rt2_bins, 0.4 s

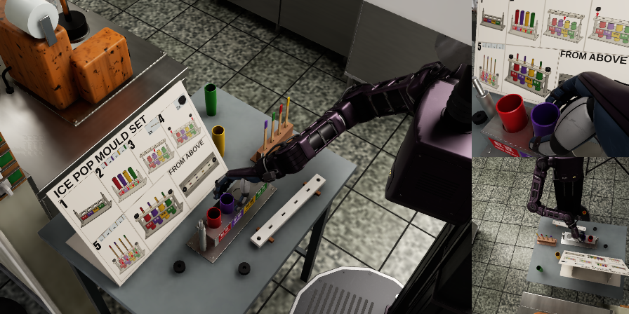R 469 84 108, 13 67 -73, 99 -17 2, 47, tips 12 9 104, 18 69 105, 4 69 106, -10 69 102, -23 71 92. Base. Camera 156 710 1220, 25 -55 -80, -90 -43 1

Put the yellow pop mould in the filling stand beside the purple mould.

0 137 112 167 126 129 130 98 128 127 128 128 129 128 128 129 128 128 129 127 128 130 128 128 128 128
